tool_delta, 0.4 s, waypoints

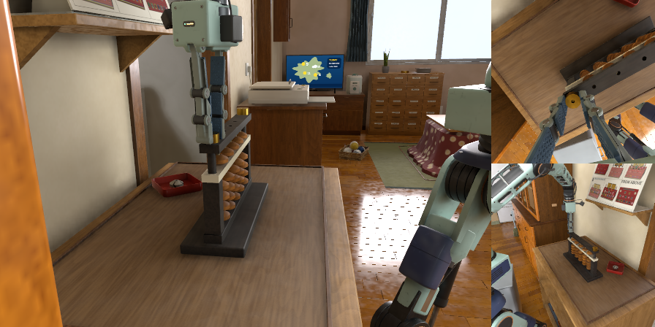R -57 117 624, -1 100 0, 43 0 90, 26. Base. Camera 339, 0 27 96, 100 2 0

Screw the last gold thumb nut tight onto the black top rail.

R500499500499500610491 B500500500
